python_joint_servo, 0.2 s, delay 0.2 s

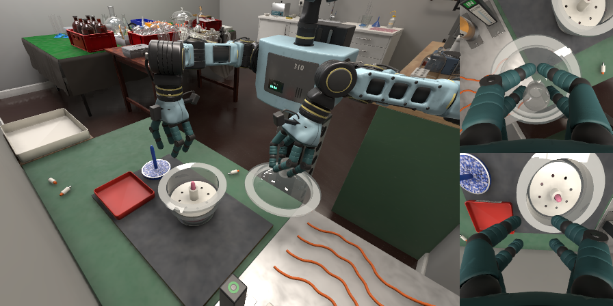R joints 97 9 -80 55 86 -99 -48, 588 -49 248, 9 0 -100, -8 100 0, 37, tips 19 -27 131, 19 27 131, -19 27 131, -19 -27 131. L joints 116 67 -100 124 -85 77 -59, 458 204 250, 34 -16 -93, -44 -90 0, 0, tips 19 8 130, 19 -8 129, -19 -20 131, -19 20 131. Torso joints 655. Base. Camera 855 392 602, -60 -53 -60, -68 73 3
right.servo_j([1.695, 0.149, -1.401, 0.962, 1.501, -1.730, -0.844])
right.gripper.move(0.037)
right.move_thumb(0.019, -0.027, 0.131)
right.move_index(0.019, 0.027, 0.131)
right.move_middle(-0.019, 0.027, 0.131)
right.move_ring(-0.019, -0.027, 0.131)
left.servo_j([2.029, 1.167, -1.751, 2.165, -1.492, 1.341, -1.021])
left.gripper.move(0.000)
left.move_thumb(0.019, 0.008, 0.130)
left.move_index(0.019, -0.008, 0.129)
left.move_middle(-0.019, -0.020, 0.131)
left.move_ring(-0.019, 0.020, 0.131)
torso.move(0.655)
base.move(0.000, 0.000, 0.000)

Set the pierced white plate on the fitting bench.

right.servo_j([1.588, 0.044, -1.455, 0.907, 1.448, -1.608, -0.799])
right.gripper.move(0.038)
right.move_ring(-0.019, -0.028, 0.131)
left.servo_j([2.030, 1.166, -1.750, 2.165, -1.489, 1.345, -1.020])
left.move_thumb(0.019, 0.003, 0.128)
left.move_index(0.019, -0.001, 0.126)
left.move_middle(-0.019, -0.008, 0.127)
left.move_ring(-0.019, 0.009, 0.127)
torso.move(0.656)
